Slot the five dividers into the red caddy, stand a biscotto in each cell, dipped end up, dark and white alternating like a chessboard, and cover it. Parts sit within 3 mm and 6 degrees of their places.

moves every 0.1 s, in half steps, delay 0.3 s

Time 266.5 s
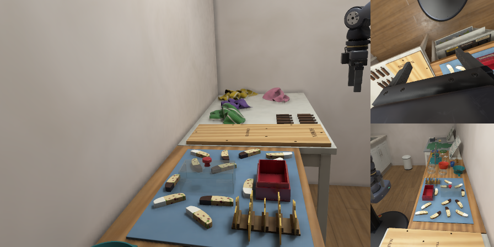C516 R647551500500600499464499407110e686459434

hold
B501503500
B505510500
B509519500
B514529499
B518537499
B522545499
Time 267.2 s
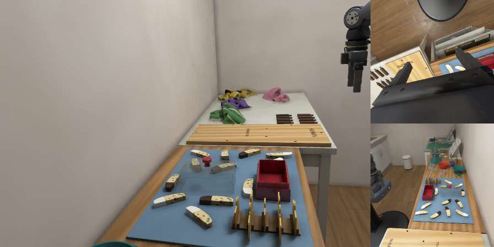C516 R643551497500600499464499407110e683459430

B524551500
B526555499
B528559499
B529561499
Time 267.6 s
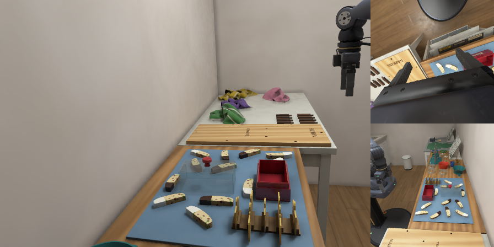C516 R628551482500600499464499407110e668459416

B529561499
B528558499
B526554499
B524550499
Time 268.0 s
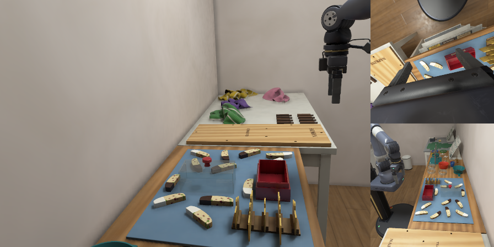C516 R607551462500600499464499407110e647459396

B520543500
B517536500
B513528499
B509519499
